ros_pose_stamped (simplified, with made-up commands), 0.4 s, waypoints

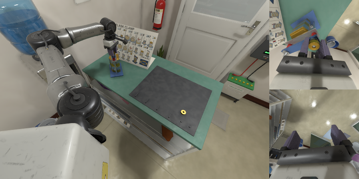R 479 -336 300, 0 0 -100, 0 -100 0, 94. L 98 756 226, 0 0 -100, -54 -84 0, 31. Base. Head 83 53. Camera 169 74 674, 7 60 -80, 99 -12 0
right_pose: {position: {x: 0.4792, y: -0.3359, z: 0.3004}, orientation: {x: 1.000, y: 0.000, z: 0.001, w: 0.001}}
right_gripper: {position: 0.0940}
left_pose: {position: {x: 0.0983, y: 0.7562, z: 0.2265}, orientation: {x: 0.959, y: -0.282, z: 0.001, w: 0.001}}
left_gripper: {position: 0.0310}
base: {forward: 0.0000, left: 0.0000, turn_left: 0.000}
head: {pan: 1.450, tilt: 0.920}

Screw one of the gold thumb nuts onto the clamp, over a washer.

right_pose: {position: {x: 0.4788, y: -0.3355, z: 0.2993}, orientation: {x: 1.000, y: 0.000, z: 0.000, w: 0.000}}
left_pose: {position: {x: 0.0982, y: 0.7577, z: 0.2264}, orientation: {x: 0.718, y: -0.696, z: 0.000, w: -0.002}}
left_gripper: {position: 0.0210}
head: {pan: 1.448, tilt: 0.920}
